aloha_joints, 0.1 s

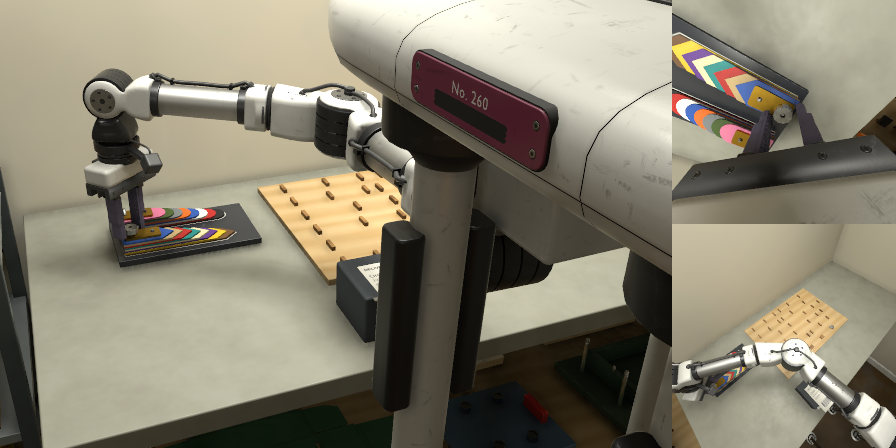R joints 3 92 -87 67 91 -94 -157, 791 320 58, 0 -1 -100, -65 76 0, 34. Torso joints 611. Base. Camera -343 438 620, 82 -35 -45, -39 -92 1
[0.057, 1.609, -1.515, 1.167, 1.585, -1.644, -2.736, 0.31, 0.611, 0.000, 0.000, 0.000]

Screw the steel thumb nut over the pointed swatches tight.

[0.057, 1.608, -1.515, 1.166, 1.584, -1.644, -2.736, 0.13, 0.611, 0.000, 0.000, 0.000]
